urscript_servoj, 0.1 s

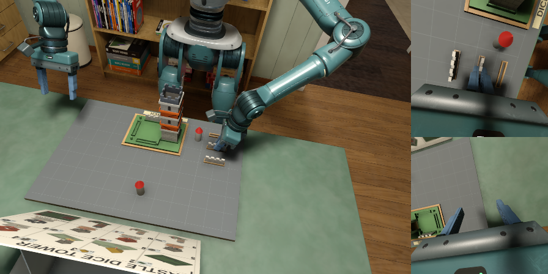R joints 98 73 -122 113 -116 52 51, 458 -354 956, 38 0 -92, 0 -100 0, 74. L joints 74 39 -109 92 -94 47 -38, 443 135 835, 0 -29 -96, -100 0 0, 5. Torso joints 484. Base. Camera 982 109 1520, -64 -2 -77, -16 98 10
servoj([1.7185, 1.2748, -2.1209, 1.9775, -2.0232, 0.9002, 0.8827]) # right
rq_move(83) # right
servoj([1.2839, 0.6802, -1.9052, 1.5995, -1.6366, 0.8271, -0.6592]) # left
rq_move(242) # left
set_torso([0.484])
set_base([0.000, 0.000, 0.0000])

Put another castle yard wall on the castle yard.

servoj([1.2882, 0.6831, -1.9039, 1.6050, -1.6356, 0.8311, -0.6568]) # left
rq_move(254) # left
